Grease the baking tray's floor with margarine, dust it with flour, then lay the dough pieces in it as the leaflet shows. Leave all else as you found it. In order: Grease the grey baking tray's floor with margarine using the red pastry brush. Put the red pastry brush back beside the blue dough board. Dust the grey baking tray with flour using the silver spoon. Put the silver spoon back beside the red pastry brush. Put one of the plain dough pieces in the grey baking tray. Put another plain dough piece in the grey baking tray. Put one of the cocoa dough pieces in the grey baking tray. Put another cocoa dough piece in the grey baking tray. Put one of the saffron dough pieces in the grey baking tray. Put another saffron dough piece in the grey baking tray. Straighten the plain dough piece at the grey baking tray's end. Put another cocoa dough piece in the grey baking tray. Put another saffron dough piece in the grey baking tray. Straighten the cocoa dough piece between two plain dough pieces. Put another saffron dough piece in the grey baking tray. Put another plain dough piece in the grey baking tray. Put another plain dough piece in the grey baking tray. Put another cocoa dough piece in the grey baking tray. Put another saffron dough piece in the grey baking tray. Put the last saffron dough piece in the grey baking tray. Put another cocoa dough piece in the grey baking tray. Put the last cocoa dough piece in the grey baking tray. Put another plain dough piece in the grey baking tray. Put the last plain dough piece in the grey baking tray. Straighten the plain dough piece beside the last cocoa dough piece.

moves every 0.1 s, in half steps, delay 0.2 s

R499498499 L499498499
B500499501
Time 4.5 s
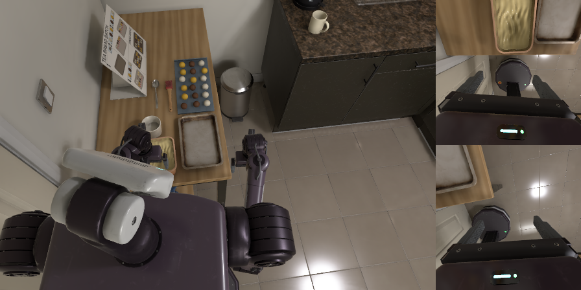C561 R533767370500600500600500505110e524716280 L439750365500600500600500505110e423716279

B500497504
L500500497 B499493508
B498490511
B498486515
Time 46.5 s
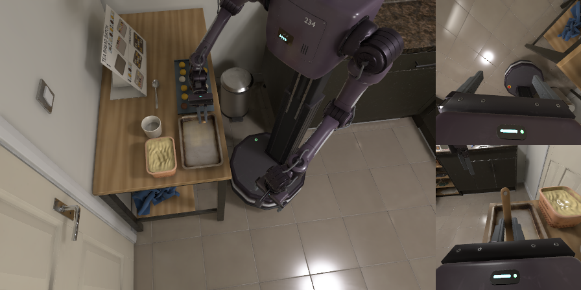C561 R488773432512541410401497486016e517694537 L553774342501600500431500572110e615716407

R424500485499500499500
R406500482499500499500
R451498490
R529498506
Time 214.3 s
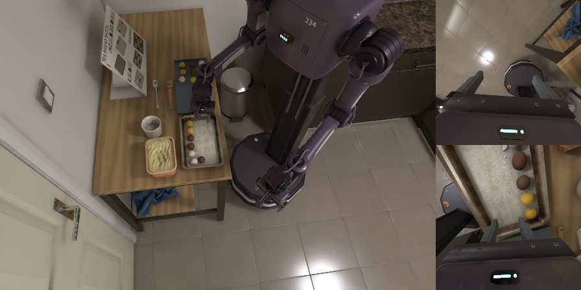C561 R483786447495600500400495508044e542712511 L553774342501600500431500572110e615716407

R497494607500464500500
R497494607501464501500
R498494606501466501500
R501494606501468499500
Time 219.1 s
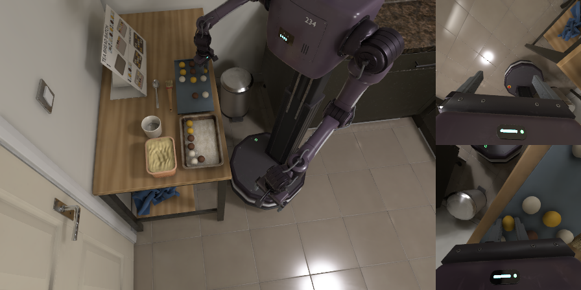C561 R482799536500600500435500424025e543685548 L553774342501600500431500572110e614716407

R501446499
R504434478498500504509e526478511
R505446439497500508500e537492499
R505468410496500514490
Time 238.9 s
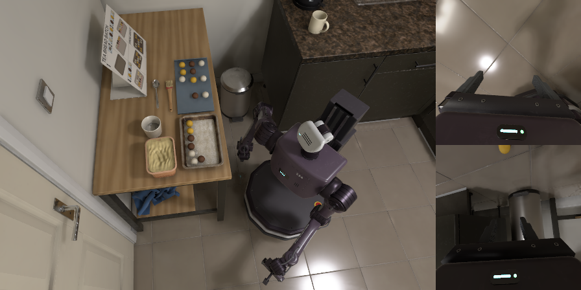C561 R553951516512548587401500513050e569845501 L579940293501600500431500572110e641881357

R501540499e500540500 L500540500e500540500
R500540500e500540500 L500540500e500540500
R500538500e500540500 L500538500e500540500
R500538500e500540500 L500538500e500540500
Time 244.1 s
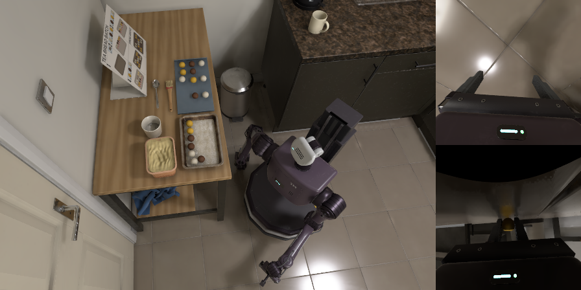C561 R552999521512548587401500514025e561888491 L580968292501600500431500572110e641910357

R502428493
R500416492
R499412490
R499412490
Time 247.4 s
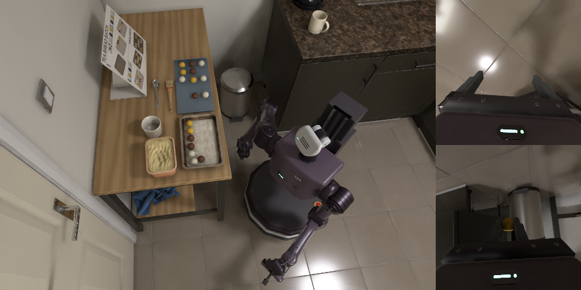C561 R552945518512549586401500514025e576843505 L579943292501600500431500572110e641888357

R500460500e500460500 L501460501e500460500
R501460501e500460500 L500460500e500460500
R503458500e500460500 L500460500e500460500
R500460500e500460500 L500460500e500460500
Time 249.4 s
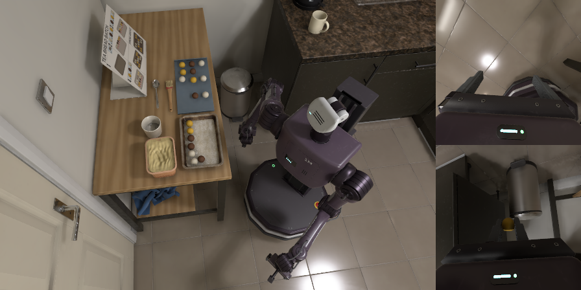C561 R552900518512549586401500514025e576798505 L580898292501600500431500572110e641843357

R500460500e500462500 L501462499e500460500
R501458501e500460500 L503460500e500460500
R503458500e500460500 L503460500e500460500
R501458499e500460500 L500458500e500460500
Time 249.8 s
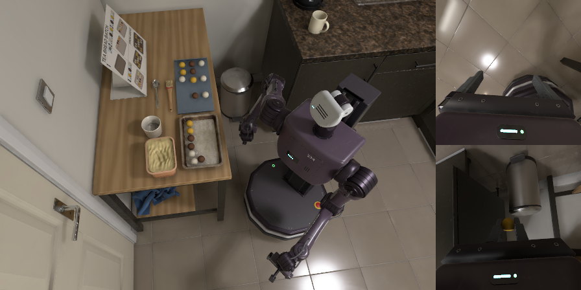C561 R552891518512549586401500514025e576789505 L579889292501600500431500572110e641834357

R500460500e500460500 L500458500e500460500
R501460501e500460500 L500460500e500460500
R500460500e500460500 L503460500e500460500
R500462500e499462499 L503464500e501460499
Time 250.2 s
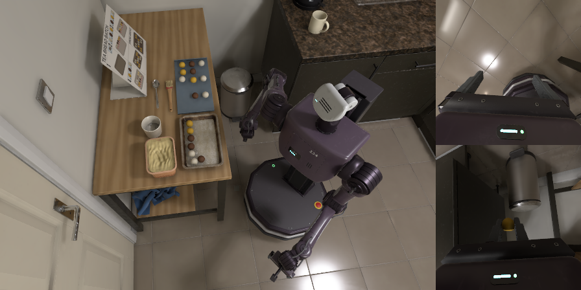C561 R552882518512549586401500514025e576780505 L579880293501600500431500572110e641825357

R503468500e496466498 L500470500e501460499
R503476500e493474498 L500476500e501466499
R500482500e497482497 L501482499e501478499
R499488499e501490499 L501488499e500488500
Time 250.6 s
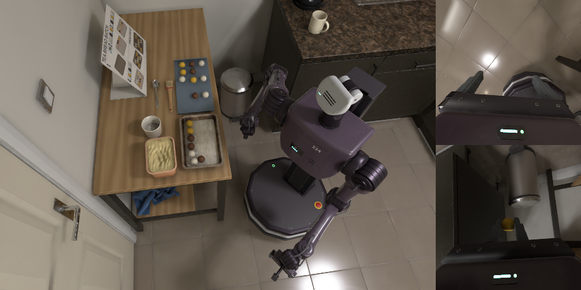C561 R552874518512549586401500514025e575772505 L579873293501600500431500572110e641816357

R501494499
hold
hold
hold
R503496500 L501496501
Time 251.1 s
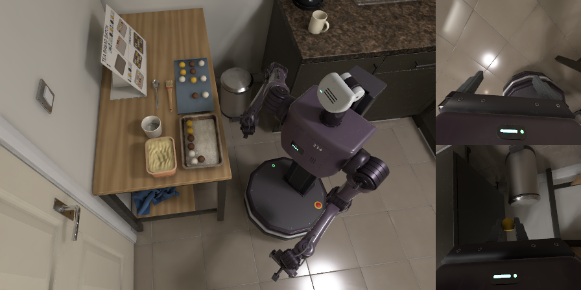C561 R552873518512549586401500514025e575769505 L579871292501600500431500572110e641813357

R503490500e501492501 L501492501e500492500
R500484500e500484500 L503486500e500484500
R500478500e500478500 L501478499e500478500
R501472499e500474500 L501472499e500472500
R501466499e500466500 L500466500e500466500
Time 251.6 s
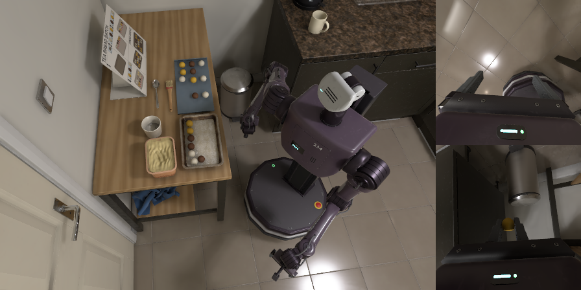C561 R552871518512549586401500514025e575767505 L579869293501600500431500572110e641811357

R500460500e500462500 L500460500e500462500
R501454501e503456500 L503454500e499460501
R503448500e507452502 L503448500e497460503
R503450500e504456502 L503452500e499460501
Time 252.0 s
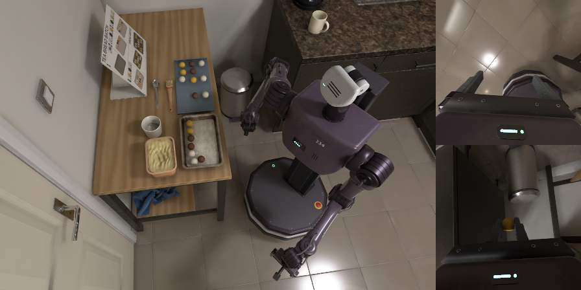C561 R552864518512549586401500514025e575760505 L579862292501600500431500572110e641804357

R501454501e501458501 L501456501e500460500
R500458500e500460500 L500460500e500460500
R501460499e500460500 L500460500e500460500
R501460499e500460500 L501460499e500460500
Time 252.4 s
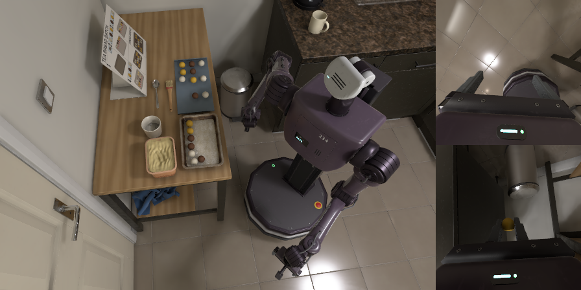C561 R552853518512549586401500514025e576750505 L580851293501600500431500572110e641795358

R501460501e499462499 L503462500e500460500
R501460501e500462500 L503460500e500460500
R501460499e500460500 L501460499e500460500
R503458500e500460500 L500458500e500460500
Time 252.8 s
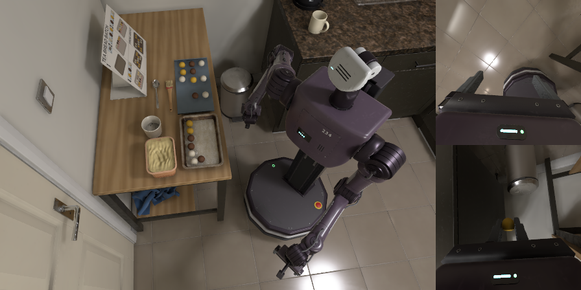C561 R552844518512549586401500514025e576741505 L579842293501600500431500572110e641786357

R503458500e500460500 L501458501e500460500
R501462499e500462500 L503462500e500460500
R501458499e500460500 L503460500e500460500
R501458501e500458500 L501458499e500460500
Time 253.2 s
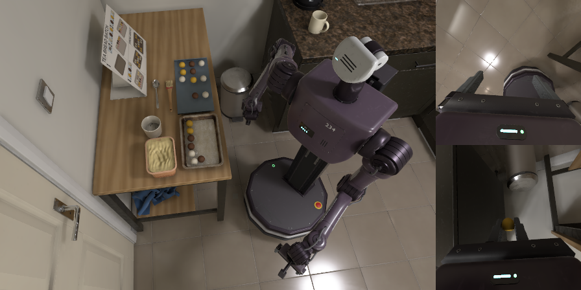C561 R552835518512549586401500514025e576732505 L579833293501600500431500572110e641777358

R501460501e500460500 L501460499e500460500
R503460500e500462500 L503462500e500460500
R501460499e499462499 L501462501e500460500
R501458499e500458500 L501458501e500460500
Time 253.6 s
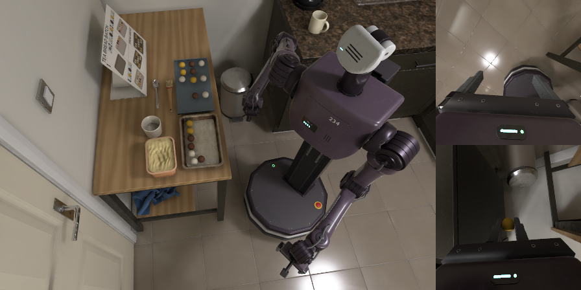C561 R552826518512549586401500514025e576723505 L579824292501600500431500572110e641768358

R503458500e500458500 L501458499e500460500
R503460500e500460500 L501460499e500460500
R500458500e500460500 L503458500e500460500
R500460500e500462500 L503460500e500460500
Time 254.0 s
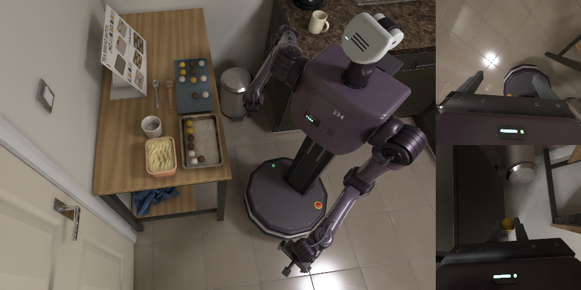C561 R552817518512549586401500514025e576714505 L579816293501600500431500572110e641759358

R503460500e500460500 L503460500e500460500
R503458500e500458500 L500458500e500460500
R503460500e500460500 L500460500e500460500
R503460500e500462500 L503462500e500460500
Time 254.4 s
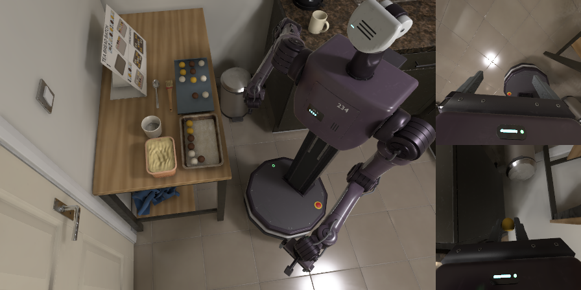C561 R552808518512549586401500514025e576705505 L579807293501600500431500572110e641751358

R501458499e500460500 L503458500e500460500
R501458499e500460500 L503458500e500460500
R503460500e500460500 L503460500e500460500
R501460501e500460500 L501462499e500460500
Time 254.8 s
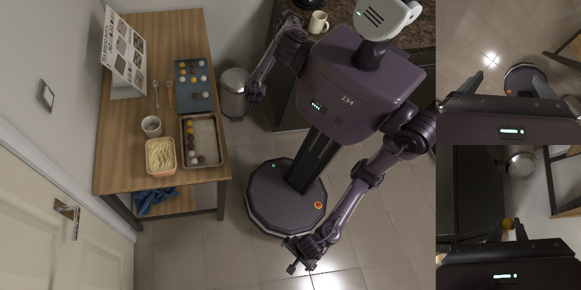C561 R552799518512549586401500514025e576696505 L579798293501600500431500572110e641742358

R503458500e500460500 L501460499e500460500
R503460500e500462500 L503460500e500460500
R503460500e500462500 L503460500e500460500
R501462499e500462500 L503462500e500460500
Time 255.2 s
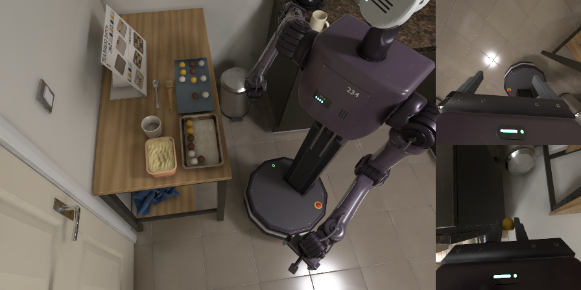C561 R552791518512549586401500514025e576687505 L579789292501600500431500572110e641733357

R501466499e496464498 L501466499e501460499
R503472500e495470497 L501472499e503462497
R501478501e496478498 L501480501e501472499
R500486500e500486500 L503486500e500486500
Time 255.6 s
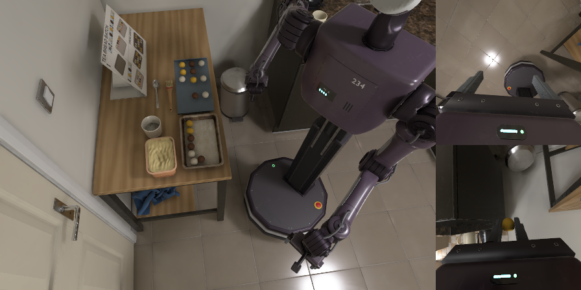C561 R552782518512549586401500514025e575679505 L579781292501600500431500572110e641724357

R501492499 Le500496500
hold
hold
hold
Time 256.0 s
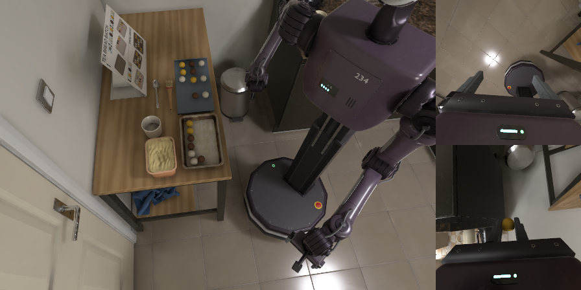C561 R552780518512549586401500514025e575676505 L579778292501600500431500572110e641720357

B500498500
B498492500
B494481500
B491470499
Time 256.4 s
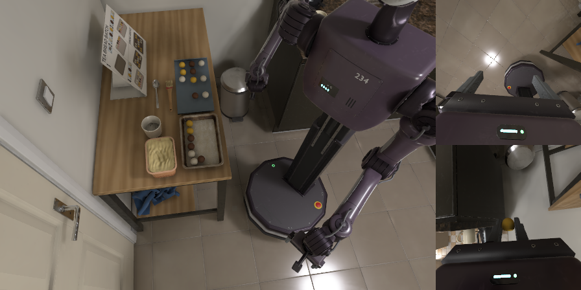C561 R552779518512549586401500514025e575676505 L579778293501600500431500572110e641720357

B489461499
B487453499
B485448499
B485446499
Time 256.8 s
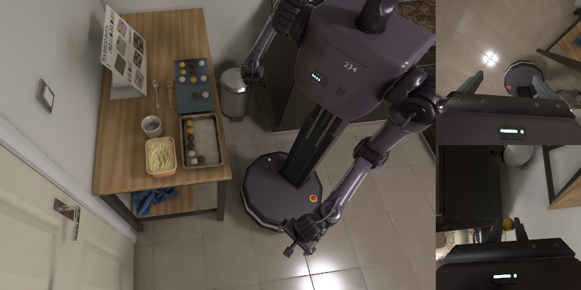C561 R545779531512549586401500514025e569676516 L572778306500600500431500572110e635720369

B485448499
B486450499
B487455499
B489462500
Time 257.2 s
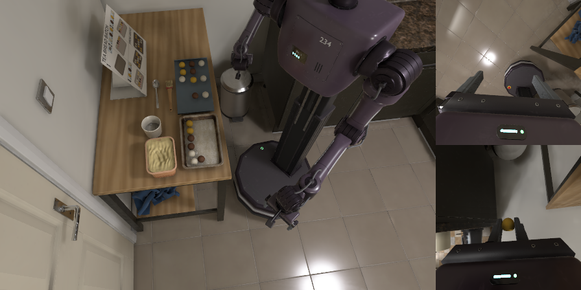C561 R534779554512549586401500514025e558676538 L560777328501600500431501573110e623720390

B491470500
B495481499
B498492499
hold
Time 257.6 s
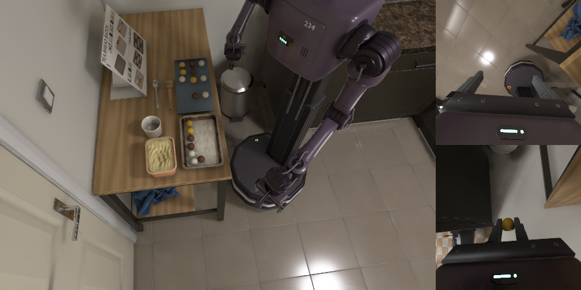C561 R526780569513549586401500514025e550676554 L552777343501600500431501573110e615720406

hold
hold
hold
hold
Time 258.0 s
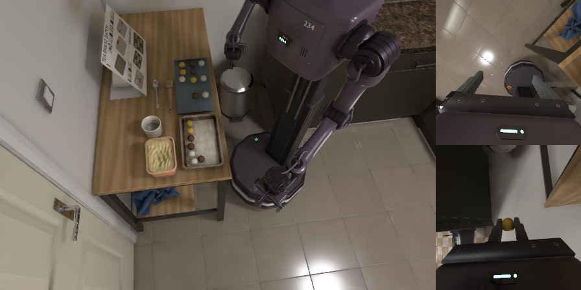C561 R527779568513549586401500515025e549676556 L552778343500600500431500573110e614720408

hold
hold
hold
R494494460490506507500
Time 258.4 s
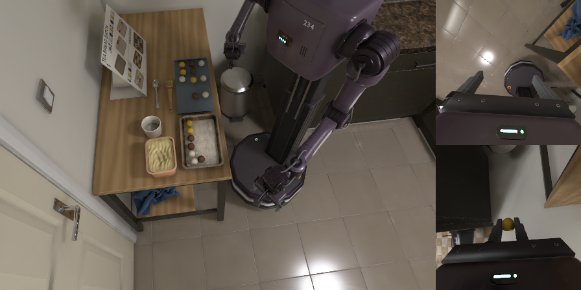C561 R526779569513549586401500515025e549676556 L552777344501600500431501573110e614720408

R483496424482510513500
R478516410479512516500
R477540405476514516500
R475550404475514517500
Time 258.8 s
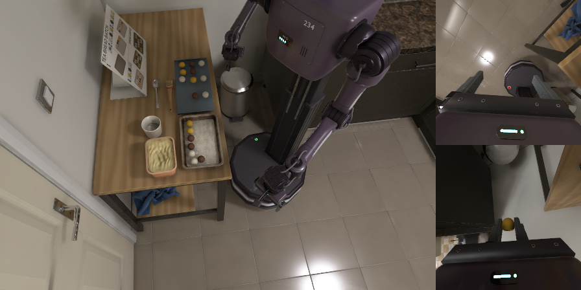C561 R524779558513558581402495520025e553677554 L552778344501600500431500573110e614720408

R477550405474512518500
R478542415473512521500
R480534424472510523500
R481526431472510523500
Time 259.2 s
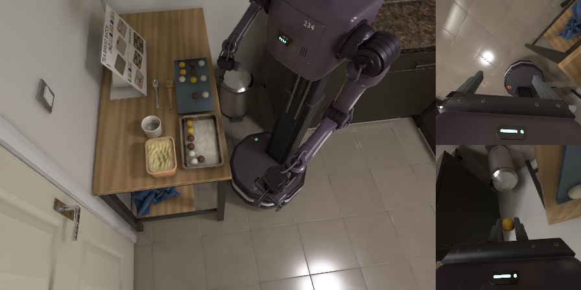C561 R518790537512573567406487532025e554687548 L552778343501600500431500573110e614720408

R482518441473510524500
R483512448473508524500
R486506454473508524500
R487500458475508526500
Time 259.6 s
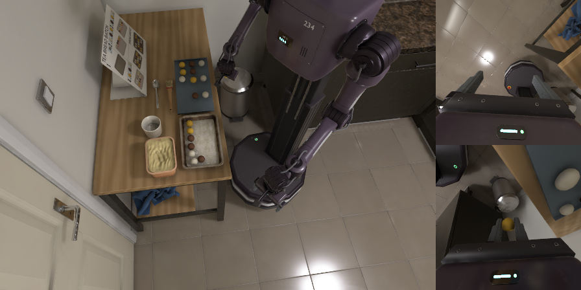C561 R513796523502587550412478542025e552688548 L552778343501600500431500573110e614720408

R486496464475506526500
R486492470475506526500
R487488471474506528500
R490484474474506528500
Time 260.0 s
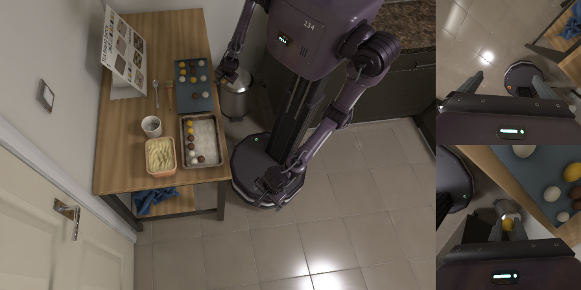C561 R509796514487594532420471552025e544681554 L552778343501600500431500573110e614720408

R488482478476504527500
R488478481476504527500
R488476484477506529500
R489476485477506529500e484496501
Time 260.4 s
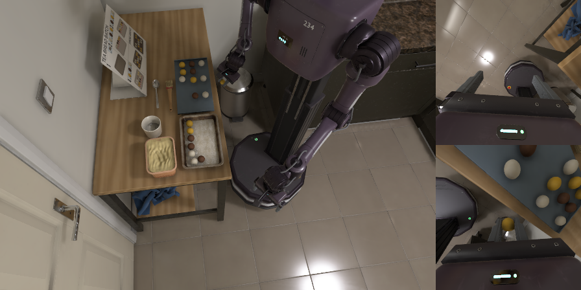C561 R506792508468594515429466561025e535675557 L552778344501600500431500573110e614720408

R488474487477504529500e469500498
R484474488476504530500e470504497
R485476489476506527500e478510493
R485476489476506527500e484514491
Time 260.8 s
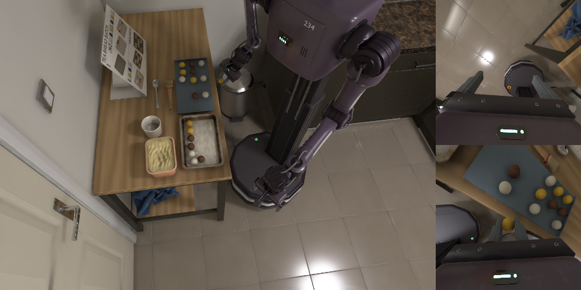C561 R503787505449586500439464570025e531673558 L552778344501600500431500573110e614720408

R486476491477506526500e488518489
R493484495485504516500e495512494
Re499504499
R503500500
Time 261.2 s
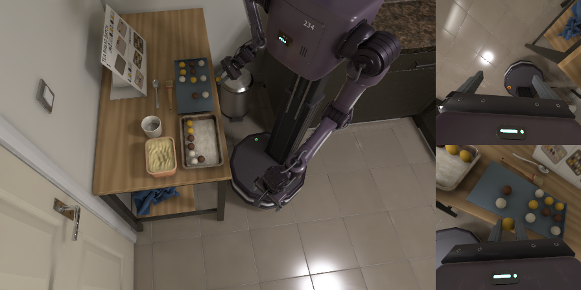C561 R500782503434574489449466579025e527675556 L552778344501600500431500573110e614720408

hold
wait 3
R504498502
hold
hold
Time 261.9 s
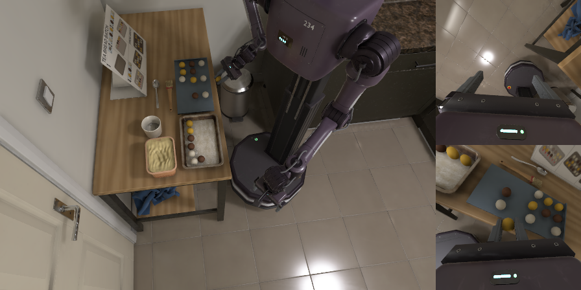C561 R500782503433573489449466579025e527676556 L552778343501600500431500573110e614720408

hold
R471502491486496505500e465498494
R443504484474494510500e447498491
R441504485470494511500
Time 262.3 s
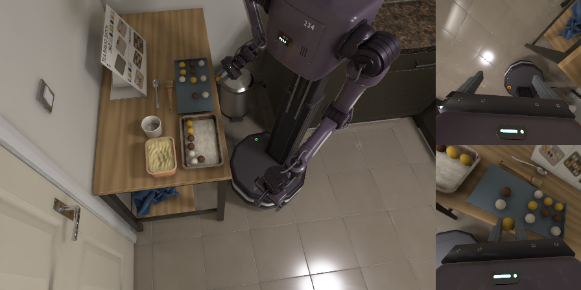C561 R499782502433573487449467580025e527676556 L552778344501600500431500573110e614720408

R455506489470494514500
R472504493471494518500
R485502495472498520500
R492500500472500520500
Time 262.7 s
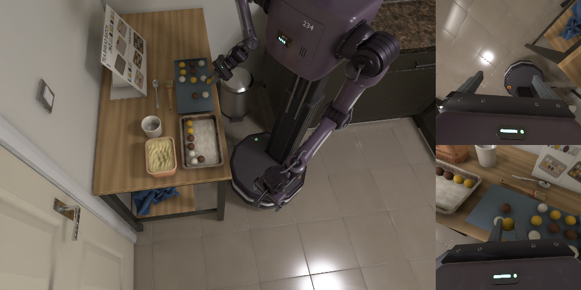C561 R487783499427561468448481583025e520677555 L552778343501600500431501573110e614720408

R489496502473504521500
R488490508476510521500
R487486512478514523500
R488482516480516523500e562536474
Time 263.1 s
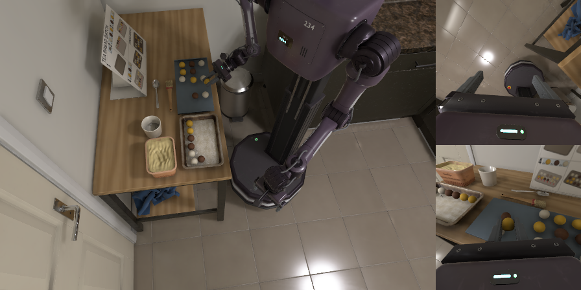C561 R484783500418541459452491587025e529685552 L552778344501600500431500573110e614720408

R488482519483520520500e570536470
R490502522485522519500e568546453
R489524518488518516500e559560431
R495538510492512510500e543552432
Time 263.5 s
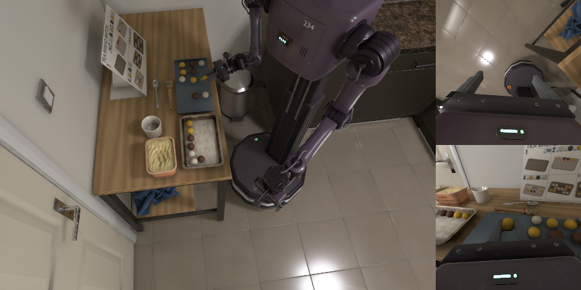C561 R480780504408521466465497594025e542693546 L552778344501600500431500573110e614720408

R500544503e529540442
R501544501e517534447
R501542501
R503530500
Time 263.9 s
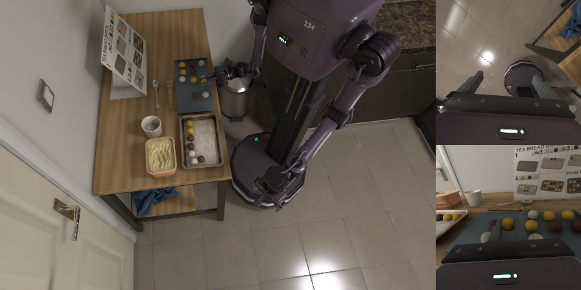C561 R479789505405513472472500596025e552705531 L552778343501600500431500573110e614720408

R503518500
R501512501
R501508501
R501504501
